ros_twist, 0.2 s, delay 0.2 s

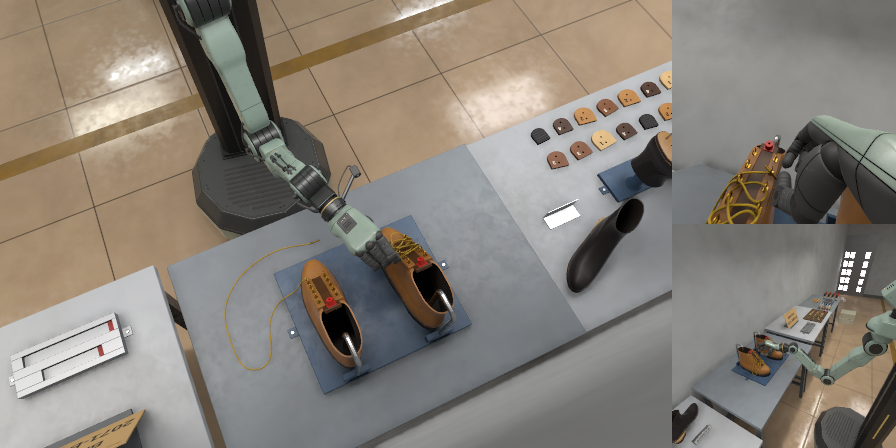R 748 300 162, 54 56 -63, 73 7 68, 0, tips 22 43 128, 24 71 131, 8 52 89, -14 48 80. Camera 1082 100 1236, -38 8 -92, 23 97 -2

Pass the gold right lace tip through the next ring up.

twist: {linear: {x: 0.008, y: 0.012, z: -0.021}, angular: {x: 0.39, y: 0.29, z: 0.04}}
gripper: {position: 0.000}
thumb: {thumb_x: 0.000, thumb_y: 0.000, thumb_z: 0.000}
index: {index_x: 0.000, index_y: 0.000, index_z: 0.000}
middle: {middle_x: 0.000, middle_y: 0.000, middle_z: 0.000}
ring: {ring_x: 0.000, ring_y: 0.000, ring_z: 0.000}
